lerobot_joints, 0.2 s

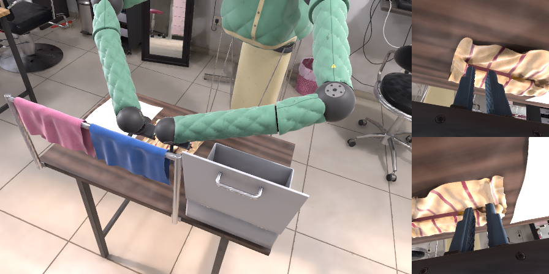R joints 78 19 -108 76 107 -92 40, 733 -40 824, -55 -16 -82, 28 -96 0, 16. L joints 72 33 -99 88 108 -82 68, 688 86 824, -55 -16 -82, 28 -96 0, 16. Torso joints 781. Camera 1330 587 1653, -62 -38 -69, -60 80 10
{"right_j1.pos": 78.0, "right_j2.pos": 18.8, "right_j3.pos": -108.1, "right_j4.pos": 76.0, "right_j5.pos": 106.7, "right_j6.pos": -92.3, "right_j7.pos": 39.5, "right_grip.pos": 14, "left_j1.pos": 71.5, "left_j2.pos": 32.7, "left_j3.pos": -98.8, "left_j4.pos": 87.9, "left_j5.pos": 107.8, "left_j6.pos": -82.2, "left_j7.pos": 67.5, "left_grip.pos": 14, "t1.pos": 780.9}

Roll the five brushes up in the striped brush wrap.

{"right_j1.pos": 77.7, "right_j2.pos": 18.8, "right_j3.pos": -108.2, "right_j4.pos": 76.1, "right_j5.pos": 106.5, "right_j6.pos": -92.1, "right_j7.pos": 39.7, "right_grip.pos": 27, "left_j1.pos": 71.2, "left_j2.pos": 32.7, "left_j3.pos": -98.8, "left_j4.pos": 88.0, "left_j5.pos": 107.7, "left_j6.pos": -82.0, "left_j7.pos": 67.4, "left_grip.pos": 27, "t1.pos": 780.8}
